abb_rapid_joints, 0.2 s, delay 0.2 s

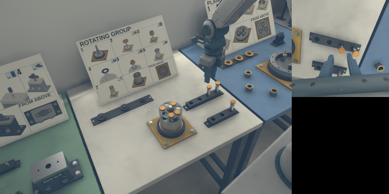R joints 20 33 5 112 -5 35 -21, 511 -135 125, -1 0 -100, 15 -99 0, 31. Torso joints 586. Camera 51 473 746, 61 -38 -69, -60 -79 -10
MoveAbsJ [20.3,33.3,4.7,111.7,-4.9,35.5,-21.2], vmax, fine, tool0;
g_MoveTo 30.7;
Set_torso [586.3];

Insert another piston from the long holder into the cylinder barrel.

MoveAbsJ [20.8,35.7,4.5,111.6,-5.2,33.2,-21.6], vmax, fine, tool0;
